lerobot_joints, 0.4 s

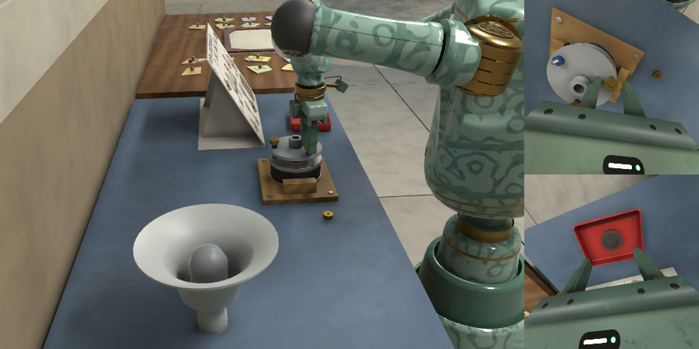R joints 56 41 -37 85 108 -136 55, 536 -340 125, 0 0 -100, -35 94 0, 75. L joints 111 20 -119 109 114 -73 141, 418 68 124, 0 -1 -100, -58 82 -1, 37. Torso joints 312. Base. Camera 86 1215 688, 32 -82 -47, -93 -36 -1
{"right_j1.pos": 56.4, "right_j2.pos": 41.1, "right_j3.pos": -36.9, "right_j4.pos": 85.4, "right_j5.pos": 107.5, "right_j6.pos": -136.2, "right_j7.pos": 55.3, "right_grip.pos": 68, "left_j1.pos": 110.7, "left_j2.pos": 19.8, "left_j3.pos": -119.4, "left_j4.pos": 109.3, "left_j5.pos": 114.0, "left_j6.pos": -73.4, "left_j7.pos": 141.3, "left_grip.pos": 34, "t1.pos": 312.3, "forward.pos": 0.0, "left.pos": 0.0, "turn_left.pos": 0.0}

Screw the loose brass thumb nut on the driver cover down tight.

{"right_j1.pos": 56.4, "right_j2.pos": 41.1, "right_j3.pos": -36.9, "right_j4.pos": 85.4, "right_j5.pos": 107.5, "right_j6.pos": -136.2, "right_j7.pos": 55.4, "right_grip.pos": 68, "left_j1.pos": 114.2, "left_j2.pos": 17.8, "left_j3.pos": -123.4, "left_j4.pos": 109.4, "left_j5.pos": 115.1, "left_j6.pos": -68.3, "left_j7.pos": 169.6, "left_grip.pos": 0, "t1.pos": 312.3, "forward.pos": -0.1, "left.pos": 0.0, "turn_left.pos": 0.0}
